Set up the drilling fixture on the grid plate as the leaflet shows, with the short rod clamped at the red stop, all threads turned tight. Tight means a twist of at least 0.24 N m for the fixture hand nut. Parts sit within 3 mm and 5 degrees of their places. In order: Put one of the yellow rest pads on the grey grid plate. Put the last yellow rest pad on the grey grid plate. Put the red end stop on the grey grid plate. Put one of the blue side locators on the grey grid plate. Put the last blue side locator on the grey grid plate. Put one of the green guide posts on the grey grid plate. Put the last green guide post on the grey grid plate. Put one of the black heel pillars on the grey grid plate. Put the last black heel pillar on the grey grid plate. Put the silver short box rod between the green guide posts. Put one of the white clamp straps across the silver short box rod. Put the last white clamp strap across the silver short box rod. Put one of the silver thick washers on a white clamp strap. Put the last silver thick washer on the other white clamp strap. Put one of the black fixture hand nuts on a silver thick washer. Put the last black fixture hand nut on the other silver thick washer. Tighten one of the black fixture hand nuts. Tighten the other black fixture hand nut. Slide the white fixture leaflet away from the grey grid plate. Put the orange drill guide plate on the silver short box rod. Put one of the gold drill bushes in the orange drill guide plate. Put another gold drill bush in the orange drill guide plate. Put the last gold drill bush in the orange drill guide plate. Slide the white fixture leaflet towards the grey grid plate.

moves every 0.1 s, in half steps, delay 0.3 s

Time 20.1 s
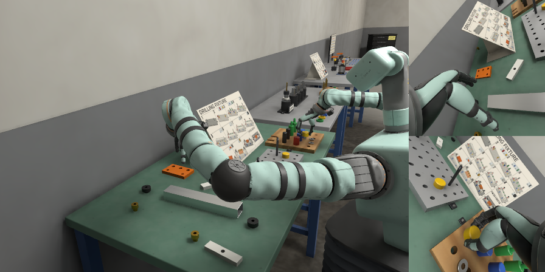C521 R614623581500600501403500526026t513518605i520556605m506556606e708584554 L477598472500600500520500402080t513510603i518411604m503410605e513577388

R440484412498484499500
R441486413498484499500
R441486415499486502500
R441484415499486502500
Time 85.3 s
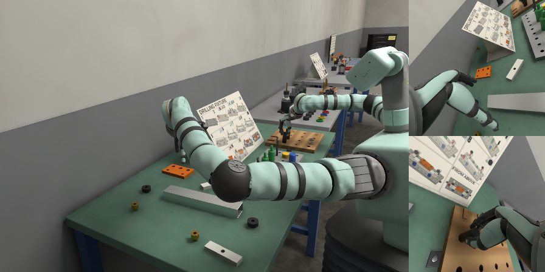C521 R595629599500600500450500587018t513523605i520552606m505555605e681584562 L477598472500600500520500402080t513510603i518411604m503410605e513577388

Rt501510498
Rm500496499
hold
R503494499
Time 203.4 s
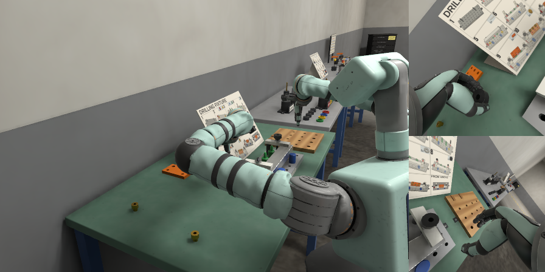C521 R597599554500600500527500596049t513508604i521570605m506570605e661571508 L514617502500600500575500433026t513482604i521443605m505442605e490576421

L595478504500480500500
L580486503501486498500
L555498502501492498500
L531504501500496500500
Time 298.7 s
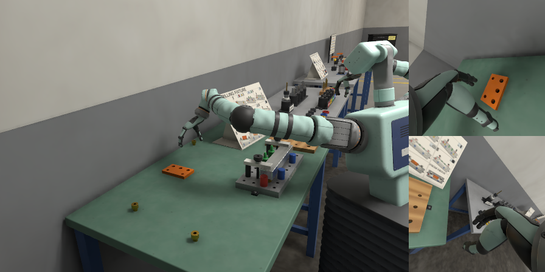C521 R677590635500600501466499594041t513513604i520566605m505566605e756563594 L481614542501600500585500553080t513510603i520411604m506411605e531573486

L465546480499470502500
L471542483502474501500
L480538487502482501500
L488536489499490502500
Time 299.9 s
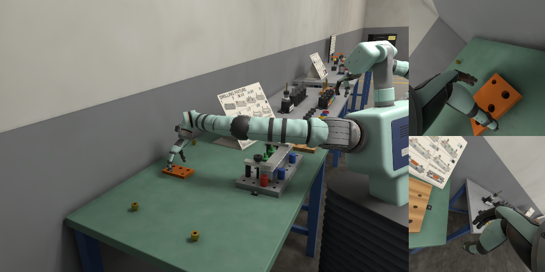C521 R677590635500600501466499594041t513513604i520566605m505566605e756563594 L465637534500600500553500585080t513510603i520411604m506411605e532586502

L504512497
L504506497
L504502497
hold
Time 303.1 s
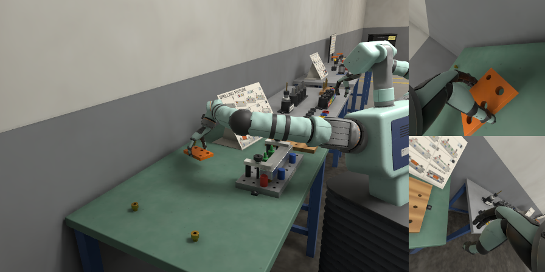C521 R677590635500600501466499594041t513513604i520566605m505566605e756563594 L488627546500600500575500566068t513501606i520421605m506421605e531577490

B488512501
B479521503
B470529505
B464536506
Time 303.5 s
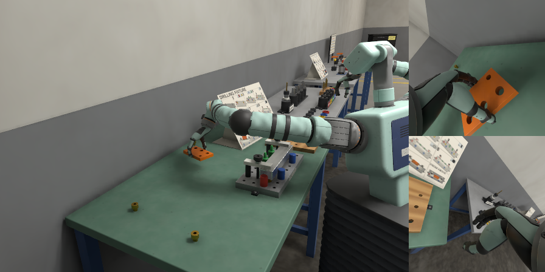C521 R677590635500600500466500594041t513513604i520566605m505566605e756563593 L487627545500600500575500566068t513501606i520421605m506421605e530577489

B459540506
B456543506
B456544506
B457542506
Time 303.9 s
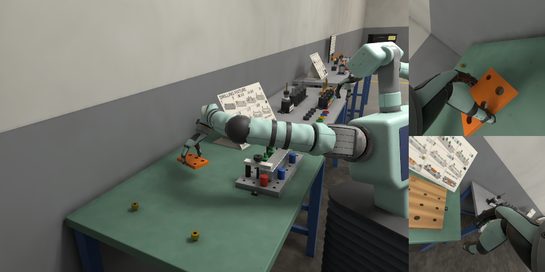C521 R669589614500600501464499593041t513513604i520566605m505566605e750563577 L481627522500600500574500568068t513501606i520421605m506421605e526577470

B460539506
B465534506
B472528504
Lt502460497i498523499m499522497 B480520503
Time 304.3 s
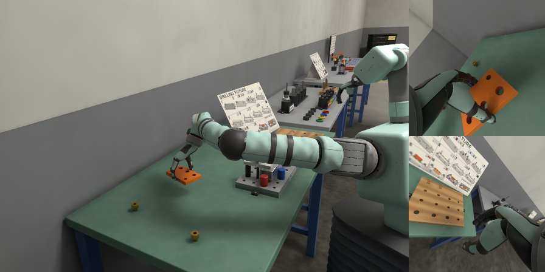C521 R660589588500600501463499593041t513513604i520566605m505566605e742563552 L474627492500600500573500569068t513501606i520421605m506421605e520577442

B489511502
hold
hold
hold
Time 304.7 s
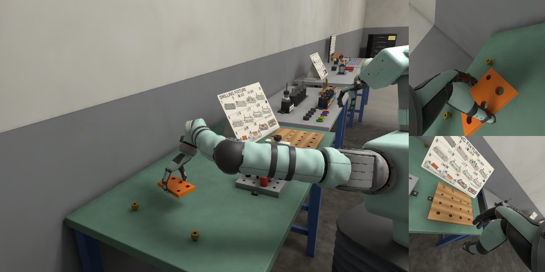C521 R655589572500600501461499592041t513513604i520566605m505566605e736563536 L470627474500600501572500570068t513501606i520421605m506421605e516577423

hold
hold
hold
hold
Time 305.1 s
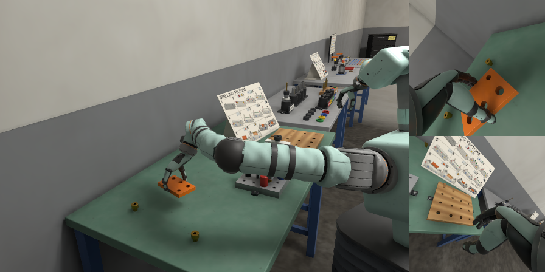C521 R655590573500600500461500592041t513513604i520566605m505566605e736563535 L470627475500600500572500570068t513502606i520421605m506421605e516577421

hold
hold
hold
L525482508500504500500
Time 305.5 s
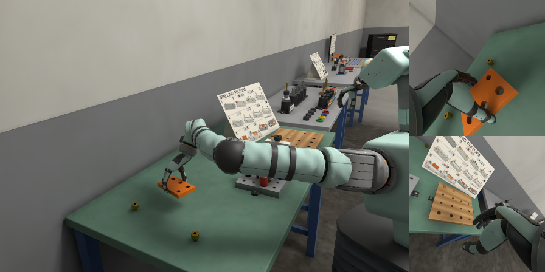C521 R655590572500600501461499592041t513513604i520566605m505566605e736563535 L470627474500600500572500570068t513502606i520421605m506421605e516577421

L547470522500508500500
L559468530500518500500
L564472533500530500500
L571474537500536500500
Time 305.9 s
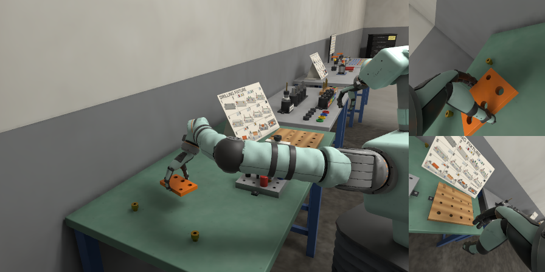C521 R655590572500600501461499592041t513513604i520566605m505566605e736563535 L473625476500600500573500568068t513502606i520421605m506421605e516576421

L578476541500536500500
L584474546501534498500
L588474548499532497500
L590474549498532499500
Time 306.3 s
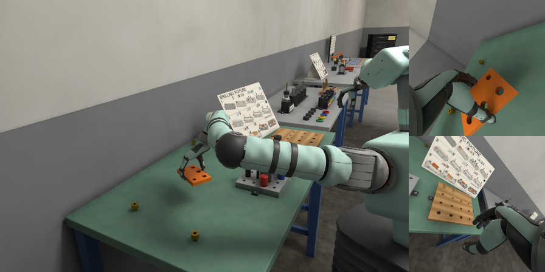C521 R655590572500600501461499592041t513513604i520566605m505566605e736563535 L488620484499600501586501550068t513502606i520421605m506421605e517573421

L591474550500534500500e509476543
L590474547501534498500e512474542
Re496500503 L590474547501532498500e516472547
L590474547501530498500
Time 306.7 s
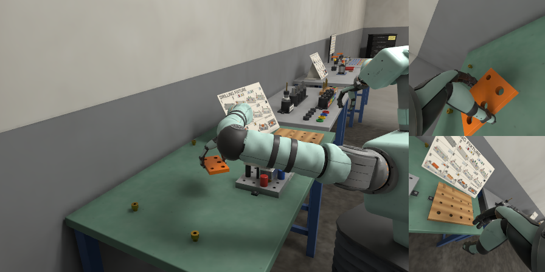C521 R655590573500600501461499592041t513513604i520566605m505566605e736563535 L506616495499600500596501527068t513502606i520421605m506421605e518570426

L589474546500528500500
L588472548500528500500e527474557
L588474548501528498500e532474560
L589476546501528498500e531482557
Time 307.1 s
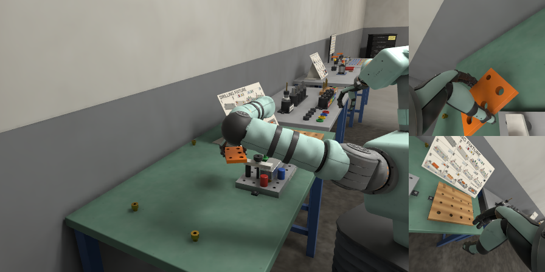C521 R655590572500600501461499592041t513513604i520566605m505566605e736563535 L524612504500600500600500506068t513502606i520421605m506421605e521564436

L587478545500530500500e529498558
L583484543500532500500e528504555
L580494542501534498500e523514550
L571508537501532498500
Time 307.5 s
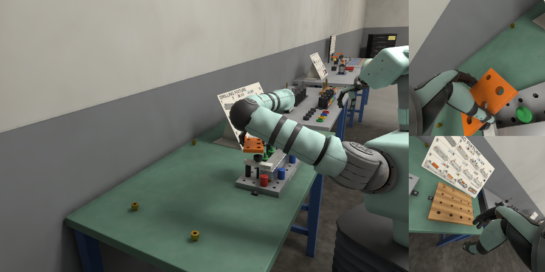C521 R655590573500600501461499592041t513513604i520566605m505566605e736563535 L546607517500600500598500482068t513502605i520421605m506421605e528558448

L560526531501528498500
L537536519501522498500
L517538507501516498500
L505522498
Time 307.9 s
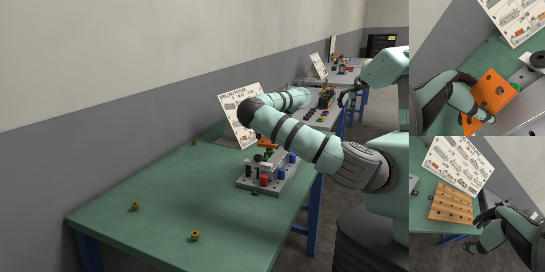C521 R655590573500600501461499592041t513513604i520566605m505566605e736563535 L563608526500600500591500459068t513502605i520421605m506421605e534560459

L500504496
hold
hold
hold
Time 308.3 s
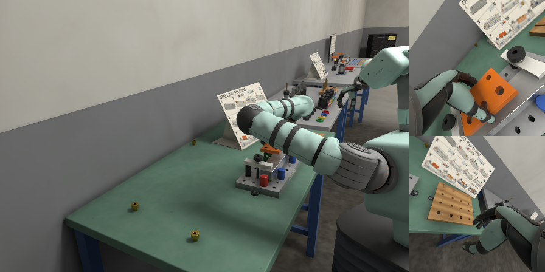C521 R655590573500600501461499592041t513513604i520566605m505566605e736563535 L566615529500600500587500450068t513502606i520421605m506421605e534566463

hold
L497496496
L496496495
hold
hold
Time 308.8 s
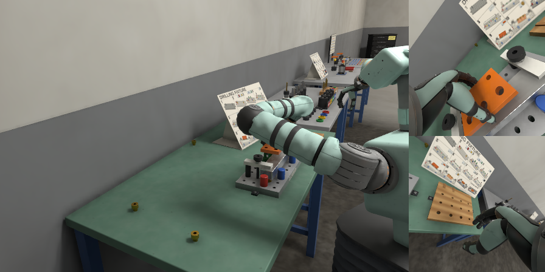C521 R655590573500600501461499592041t513513604i520566605m505566605e736563535 L566615529500600500587500450068t513502605i520421605m506421605e534567463

hold
L499498497
L497502496499502502500t501461497
L498504495
L500504496
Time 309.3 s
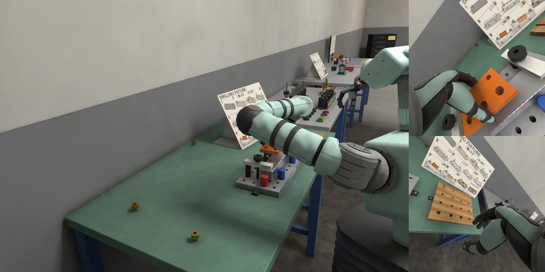C521 R655590573500600501461499592041t513513604i520566605m505566605e736563535 L566615528500600500587500450068t513502606i520421605m506421605e534567463

L499504497
L499502497
hold
L500498496
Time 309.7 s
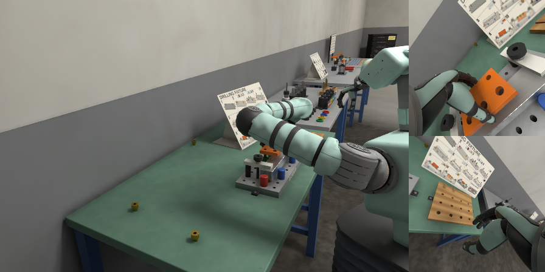C521 R655590573500600501461499592041t513513604i520566605m505566605e736563535 L566617528500600499586500450068t512502605i520421605m506421605e533568463

hold
hold
L500504496
L500512496
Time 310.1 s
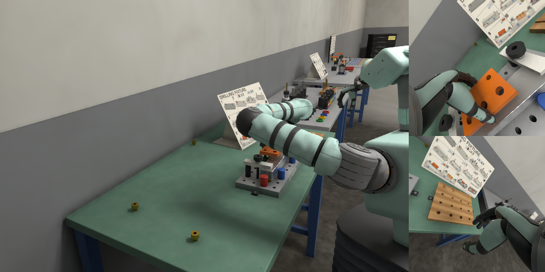C521 R656590573500600501461499592041t513513604i520566605m505566605e736563535 L566618528500600499586500450068t512502605i520421605m506421605e533569463

L499514497
L499512497
L500508496
L500504496
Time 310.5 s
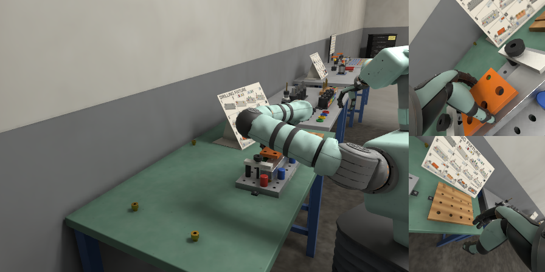C521 R655590573500600501461499592041t513513604i520566605m505566605e736563535 L566620528500600499586500449068t512502605i520421605m506421605e533570463

hold
hold
Lt501470500i499517500m499517499
Lt500490501i500506500m500506500
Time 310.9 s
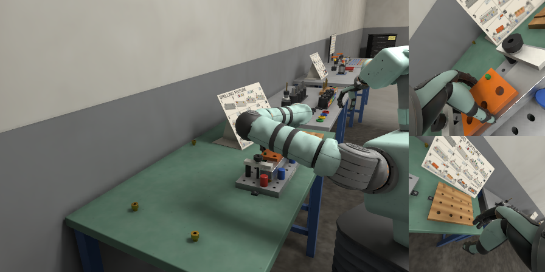C521 R655590573500600501461499592041t513513604i520566605m505566605e736563535 L566623528500600499586500449068t512502605i520421605m506421605e533571464

Lt500501500i500499500m500499500
L499494497t500501500i500499500m500499500
Lt500501500i500498500m500498500e499508502
L500490496t500501500i500498500m500498500
L497474492500498500500t500502499i500493500m500493500
L490458484500494500500t500504499m500492500
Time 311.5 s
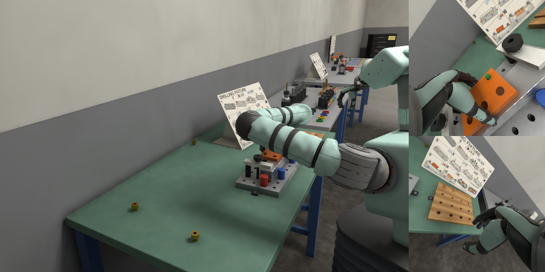C521 R655590573500600501461499592041t513513604i520566605m505566605e736563535 L566623528500600499586500450072t513504605i520420605m506420605e533571464

L471464460500488500500t500504499i499495499
L454478438500482500500
L443492423500476500500e467484438
L438500416500472500500m499500500e466490431
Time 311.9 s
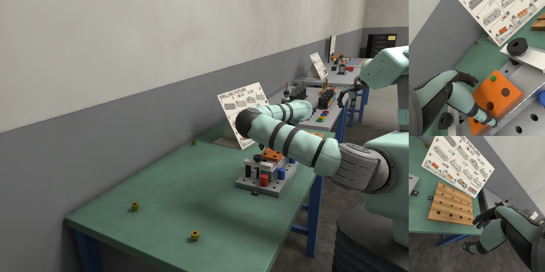C521 R655590573500600500461499592041t513513604i520566605m505566605e736563535 L565618527500600499587500451080t513507604i521413605m506413606e533568462

L435506412500474500500e471492422
L435508412498476499500t500501500e473494418
L437510413497476501500e472506415
L437510413499476502500e481506416
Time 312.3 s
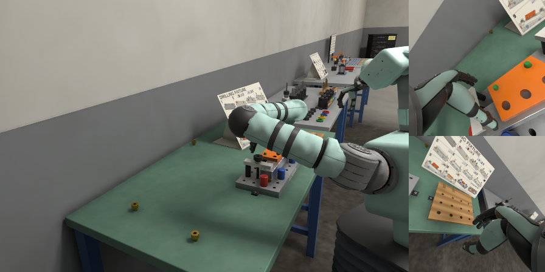C521 R655590573500600500461499592041t513513604i520566605m505566605e736563535 L553616512500600500594500467080t513509604i520411604m506411605e526563448

L437510413500476500500e486506409
L437510413498476499500
L435510412497476501500
L437510413497476501500
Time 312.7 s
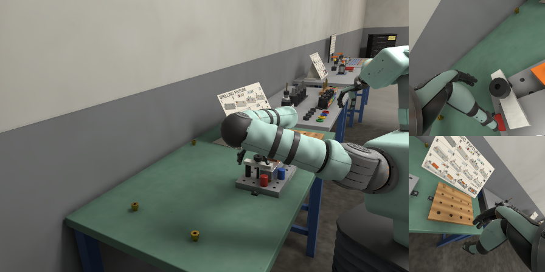C521 R655590573500600500461499592041t513513604i520566605m505566605e736563535 L539618493500600501599501484080t512510603i520411604m505411605e520563428

L437508413497478501500
L437508413499478502500
L439510414500476500500
L438510416499476502500
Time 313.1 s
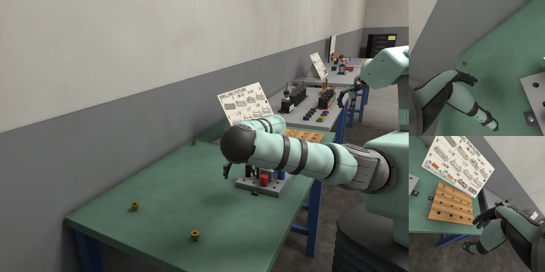C521 R655590572500600501461499592041t513513604i520566605m505566605e736563535 L525621474500600500600500502080t512510603i520411604m505411605e519564406

L438508416499478502500
L438508416499478502500
L439510414499474502500
L440512417500474500500
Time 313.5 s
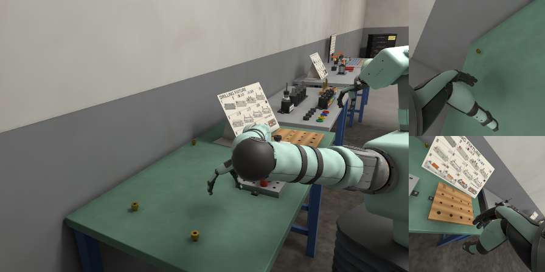C521 R655590572500600501461499592041t513513604i520566605m505566605e736563535 L511623455500600500598500519080t512510603i520411604m505411605e525565386

L444516421500474500500
L449520428499476502500e516504479
L461526448499484502500
L478528468499490502500
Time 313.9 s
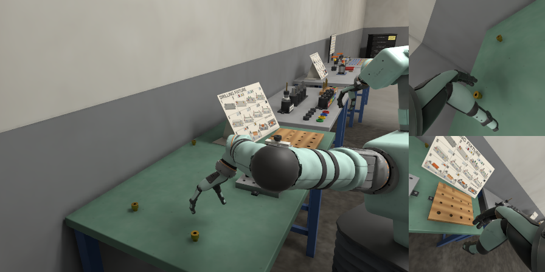C521 R655590572500600501461499592041t513513604i520566605m505566605e736563535 L497626437500600500593500537080t512510603i520411604m505411605e534563374

L492516485
hold
hold
hold
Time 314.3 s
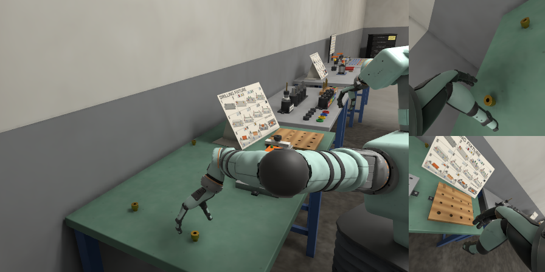C521 R655590572500600501461499592041t513513604i520566605m505566605e736563535 L488632425500600500587500549080t512510603i520411604m505411605e536564371

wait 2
L504498502
hold
L503496499
hold
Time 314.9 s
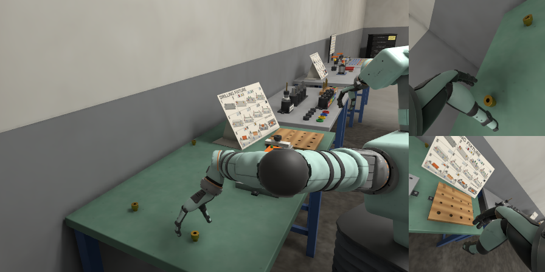C521 R655590572500600501461499592041t513513604i520566605m505566605e736563535 L488633425499600500587501550080t512510603i520411604m505411605e536564371

hold
L504508500t500494501i500508501m500505500
L506520501501500498500
L504524502i500507501
L500520500i500505500m500505500
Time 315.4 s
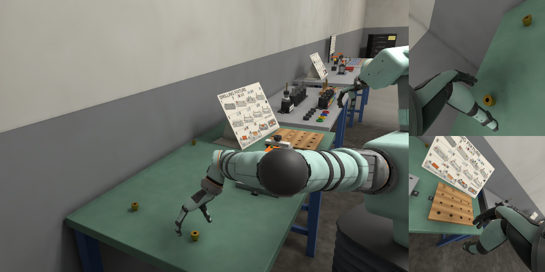C521 R655590572500600501461499592041t513513604i520566605m505566605e736563535 L488633425499600500587501550080t512510603i520411604m505411605e536564371

L501514498t500498500i500505500m500505500
L504508497t500498500m500505500
L503502499t500498500i501505500m500505500
Lt500498499i501505500m500505500
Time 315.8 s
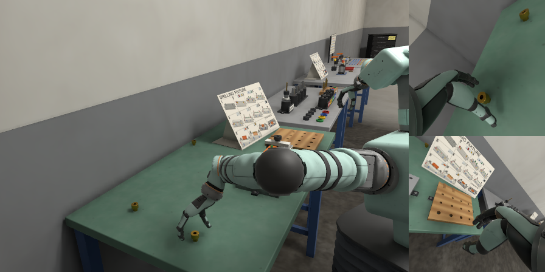C521 R655590572500600501461499592041t513513604i520566605m505566605e736563535 L489638425500600500587500550074t513505604i519420605m505416605e534564373

Lt500496500i500505500m500505500
Li500505500m500505500
Lt500496500i500505500m500505500
Lt500496500i500505500m500505500
